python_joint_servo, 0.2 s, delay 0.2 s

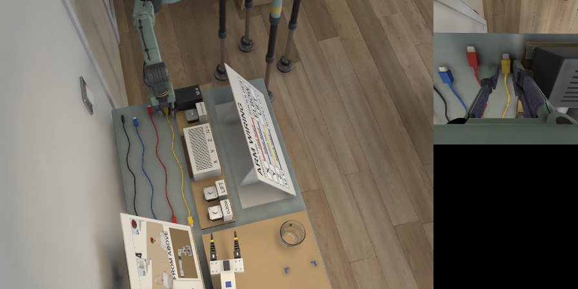R joints 36 93 -85 84 93 -95 2, 801 65 20, 0 0 -100, -73 68 0, 27. Torso joints 570. Base. Camera 1369 714 1504, -34 -25 -91, -55 83 -2
arm.servo_j([0.624, 1.628, -1.486, 1.470, 1.618, -1.660, 0.029])
arm.gripper.move(0.027)
torso.move(0.570)
base.move(0.000, 0.000, 0.000)

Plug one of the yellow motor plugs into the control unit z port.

arm.gripper.move(0.000)
